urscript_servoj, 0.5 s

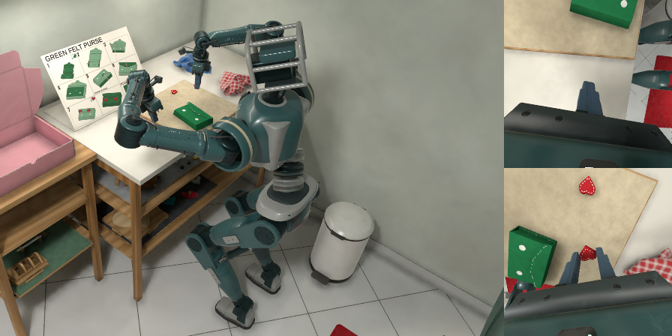R joints 121 36 -119 93 -66 79 20, 491 -188 91, 1 0 -100, 48 -88 0, 30. L joints 110 48 -102 104 117 -76 134, 438 146 98, -5 -33 -94, -99 15 0, 0. Torso joints 243. Base. Camera -572 1257 1154, 34 -69 -64, -82 -55 14
servoj([2.1136, 0.6339, -2.0816, 1.6311, -1.1543, 1.3812, 0.3510]) # right
rq_move(184) # right
servoj([1.9217, 0.8450, -1.7811, 1.8215, 2.0501, -1.3241, 2.3447]) # left
rq_move(255) # left
set_torso([0.243])
set_base([0.000, 0.000, 0.0000])

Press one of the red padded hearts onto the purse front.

servoj([2.1022, 0.4820, -1.9161, 1.9031, -1.1624, 1.3502, 0.1311]) # right
rq_move(255) # right
set_base([0.000, 0.000, 0.0003])
